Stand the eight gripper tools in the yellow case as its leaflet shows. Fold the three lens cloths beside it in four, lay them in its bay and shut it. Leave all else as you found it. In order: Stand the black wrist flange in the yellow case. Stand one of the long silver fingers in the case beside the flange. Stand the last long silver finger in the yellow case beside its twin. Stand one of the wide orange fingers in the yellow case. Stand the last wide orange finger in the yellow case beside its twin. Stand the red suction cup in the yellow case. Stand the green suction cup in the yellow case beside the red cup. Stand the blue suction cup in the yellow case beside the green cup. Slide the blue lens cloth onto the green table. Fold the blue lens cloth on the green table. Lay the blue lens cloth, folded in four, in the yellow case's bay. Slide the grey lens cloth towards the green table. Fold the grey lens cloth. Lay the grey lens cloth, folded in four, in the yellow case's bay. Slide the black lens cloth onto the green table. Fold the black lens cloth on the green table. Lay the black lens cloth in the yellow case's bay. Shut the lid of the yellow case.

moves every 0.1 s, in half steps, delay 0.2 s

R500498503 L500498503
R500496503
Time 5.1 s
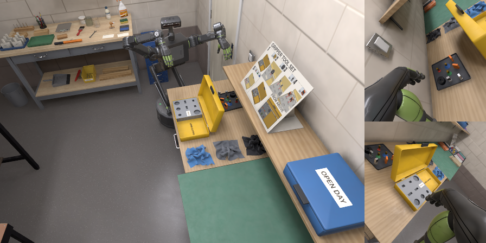C547 R454773667500600500547500412096t515488623i521606624m504606625r487607622l472604602e370749704 L563775683500600500452500588096t515512623i521394624m504394625r487393622l472396602e568770765

R499492501
R499488501e500490500 Le506496503
R500484503e499482499 L499500501e507492504
R500480503e499478499 Le510492504
R500476503e500478500 Le511492506
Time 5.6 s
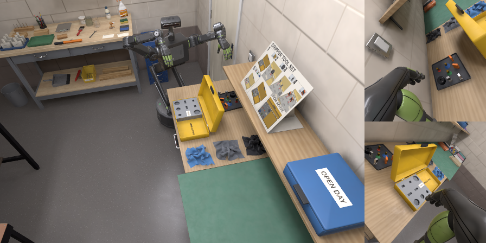C547 R454771667500600500547500412096t515488623i521606624m504606625r487607622l472604602e370747704 L563775683500600500453499588096t515512623i521394624m504394625r487393622l472396602e569769765

R500470503e500474500 Le510488507
R499466504e500468500 Le513486507
R499464501e500464500 Le513484507
R499462501e500462500 Le514484509
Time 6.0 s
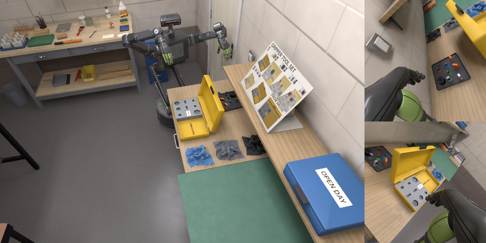C547 R454766667500600500547500412096t515488623i521606624m504606625r487607622l472604602e370741704 L563776682500600501453499588096t515512623i521394624m504394625r487393622l472396602e571767767

R500458503e500460500 Le513482507
R500456503e500458500 Le513480510
R499456504e500458500 Le511480509
R497454503e500458500 Le511480509
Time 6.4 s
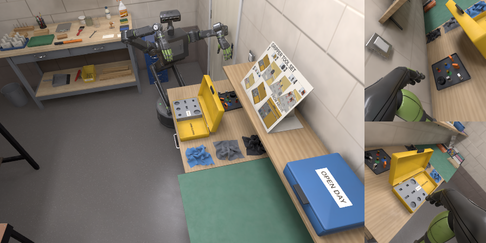C547 R454757667500600500547500412096t515488623i521606624m504606625r487607622l472604602e370732704 L563776683500600501452499588096t515512623i521394624m504394625r487393622l472396602e574763768

R499454501e500458500 Le510480507
R500454503e501458501 Le510480507
R500456503e501458501 Le508480506
R500458503e500460500 Le507478507
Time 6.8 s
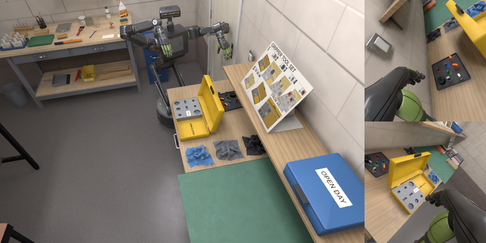C547 R454748667500600500547500412096t515488623i521606624m504606625r487607622l472604602e370723704 L563776683500600500453499588096t515512623i521394624m504394625r487393622l472396602e576758770

R503496503e501500499 L503500503
hold
hold
hold
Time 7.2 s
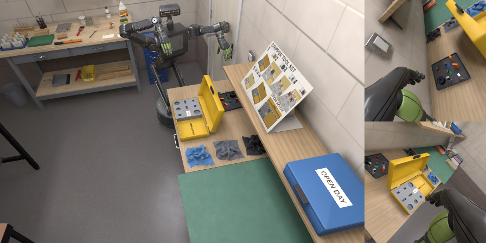C547 R454746667500600500547500412096t515488623i521606624m504606625r487607622l472604602e370723704 L563776683500600501453499588096t515512623i521394624m504394625r487393622l472396602e576758770

hold
L501498504
L503498506 B501499498
L504498507
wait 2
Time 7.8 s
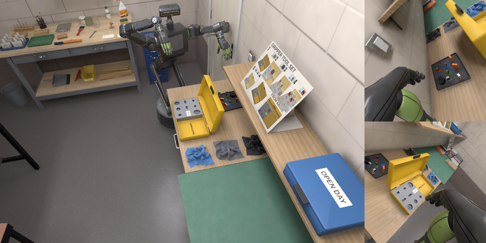C547 R453746667501600500547500412096t515488623i521606624m504606625r487607622l472604602e370723704 L562776682500600500453499588096t515512623i521394624m504394625r487393622l472396602e577758770

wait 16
B500499500
B497490500
B494476500
B491462499
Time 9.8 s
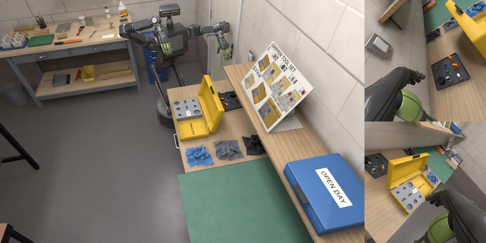C547 R453746667500600500547500412096t515488623i521606624m504606625r487607622l472604602e369723704 L562776682499600500453499588096t515512623i521394624m504394625r487393622l472396602e575758770

B489455499
B488455499
B490463499
B494476499
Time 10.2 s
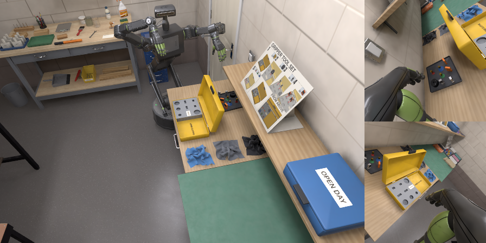C547 R435746662501600500547500412096t515488623i521606624m504606625r487607622l472604602e350723700 L545776678500600501453499588096t515512623i521394624m504394625r487393622l472396602e557758765

hold
hold
hold
hold
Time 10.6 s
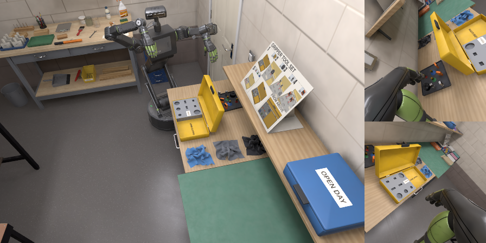C547 R427746661501600500547499412096t515488623i521606624m504606625r487607622l472604602e345722698 L536776676500600500453500588096t515512623i521394624m504394625r487393622l472396602e551759764

hold
hold
hold
hold
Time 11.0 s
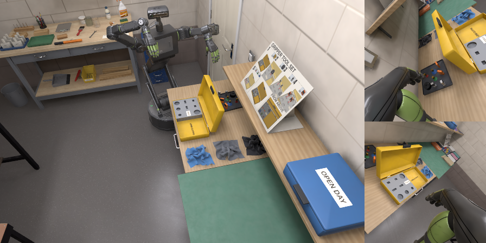C547 R428746661500600500547500411096t515488623i521606624m504606625r487607622l472604602e344723698 L537776676499600500453499588096t515512623i521394624m504394625r487393622l472396602e551758763

hold
hold
hold
L500496506 B500500499
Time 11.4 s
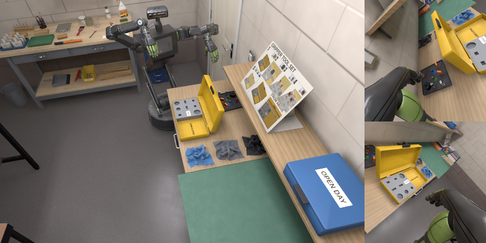C547 R428746661500600500547500412096t515488623i521606624m504606625r487607622l472604602e344723698 L537776676499600500453499588096t515512623i521394624m504394625r487393622l472396602e551758763

L501496510500498500500 B501500497
L505498514 B502500495
L508498517500498500500 B503500493
L508500520500496500500 B504499492
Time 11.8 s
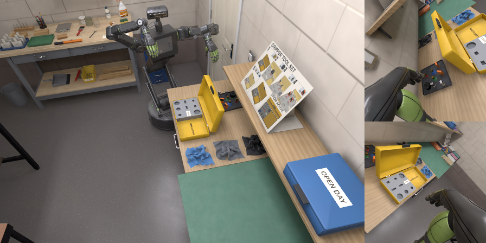C547 R427746661500600500546500411096t515488623i521606624m504606625r487607622l472604602e344723698 L537776676500600500453499588096t515512623i521394624m504394625r487393622l472396602e552758763

L508498526500496500500 B504499490
L510498530500496500500 B504499488
L511496534500494500500 B505500486
L515496536500494500500 B506500485
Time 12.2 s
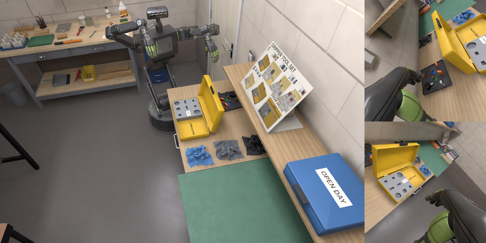C547 R424746659500600500544500410096t515488623i521606624m504606625r487607622l472604602e342723699 L537776676499600500453499588096t515512623i521394624m504394625r487393622l472396602e554759762

L518498538500494500500 B507499484
L518500541500494500500 B507499483
L516498543500492500500 B507499481
L518496547500492500500 B508499480
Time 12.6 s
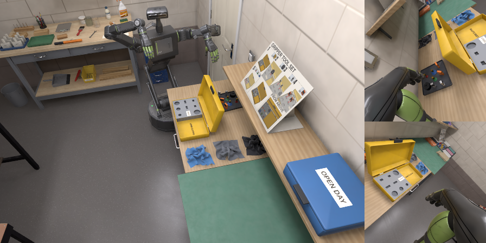C547 R420746657500600500539500408096t515488623i521606624m504606625r487607622l472604602e340723701 L537776676500600500453500588096t515512623i521394624m504394625r487393622l472396602e557761760

L519496551500492500500 B509499479
L522498551500492500500 B509499479
L523498553501492501500 B509499478
L522498554503490500500 B509499477
